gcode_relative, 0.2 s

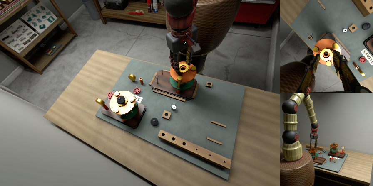R 414 198 198, -11 3 -99, 94 -32 -12, 46. Base. Camera 753 421 668, -22 -47 -85, -72 67 -19

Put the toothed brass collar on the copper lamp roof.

G91 G1 X-0.6 Y-0.2 Z-2.7 A0.0 B0.0 C0.0 S38.3
